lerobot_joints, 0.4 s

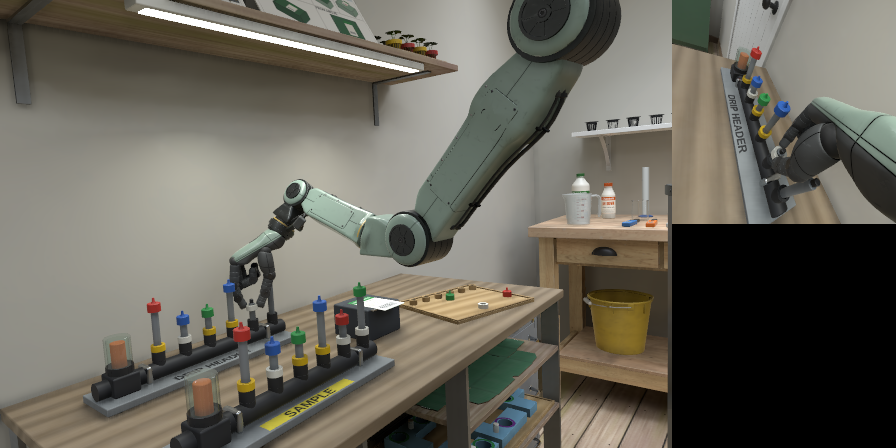R joints 24 35 74 33 -87 -47, 723 -144 113, -1 9 -100, 87 49 3, 8, tips 19 39 148, 21 77 150, 8 54 76, -14 52 67. Torso joints 655. Base. Camera 102 762 378, 40 -91 -10, -92 -40 -6
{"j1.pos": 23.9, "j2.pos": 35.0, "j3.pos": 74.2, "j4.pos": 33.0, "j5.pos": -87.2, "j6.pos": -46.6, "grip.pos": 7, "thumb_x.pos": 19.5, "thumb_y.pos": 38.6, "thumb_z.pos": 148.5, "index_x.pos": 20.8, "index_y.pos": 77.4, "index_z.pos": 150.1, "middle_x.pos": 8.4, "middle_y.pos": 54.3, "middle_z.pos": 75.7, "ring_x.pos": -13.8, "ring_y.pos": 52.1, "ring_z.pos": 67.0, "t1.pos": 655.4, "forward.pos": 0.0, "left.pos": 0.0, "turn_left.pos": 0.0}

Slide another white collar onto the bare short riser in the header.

{"j1.pos": 23.8, "j2.pos": 34.4, "j3.pos": 71.6, "j4.pos": 33.1, "j5.pos": -84.3, "j6.pos": -48.3, "grip.pos": 0, "thumb_x.pos": 20.5, "thumb_y.pos": 48.6, "thumb_z.pos": 145.4, "index_x.pos": 22.5, "index_y.pos": 67.8, "index_z.pos": 147.0, "middle_x.pos": 8.4, "middle_y.pos": 54.5, "middle_z.pos": 75.8, "ring_x.pos": -13.8, "ring_y.pos": 52.1, "ring_z.pos": 66.9, "t1.pos": 655.4, "forward.pos": 0.1, "left.pos": 0.0, "turn_left.pos": 0.0}
